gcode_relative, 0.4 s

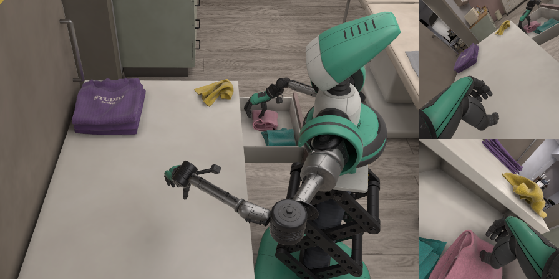R 366 -465 705, 7 1 -100, 98 18 7, 34, tips 16 22 124, 21 72 125, 4 71 125, -13 71 121, -28 73 109. L 485 302 955, 1 -3 -100, -51 86 -4, 41, tips 15 -19 124, 21 -75 125, 4 -75 125, -13 -75 122, -27 -77 109. Base. Camera 134 1310 2139, 19 -72 -67, -97 -26 1

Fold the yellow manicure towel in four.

T1 G91 G1 X4.5 Y1.1 Z3.8 A1.4 B-8.0 C-0.1 S32.7
T1 M100 (index) 0.0 0.1 0.9
T1 M100 (middle) 0.0 -1.4 1.1
T2 G91 G1 X0.0 Y0.0 Z0.0 A0.0 B0.0 C0.0 S41.0
